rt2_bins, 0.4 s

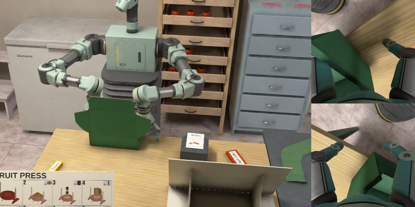R 491 -131 823, -2 -9 -100, 3 100 -9, 106, tips 0 -60 147, 52 30 146, -53 33 146. L 551 135 820, 0 4 -100, 4 100 4, 105, tips 0 60 147, 52 -32 147, -52 -30 147. Base. Camera 2087 317 1938, -85 -7 -51, -10 100 2

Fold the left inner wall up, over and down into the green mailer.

0 165 130 128 128 129 132 95 128 128 128 128 128 128 128 127 127 160 129 128 128 129 131 95 128 128 128 128 128 128 128 128 128 128 128 128
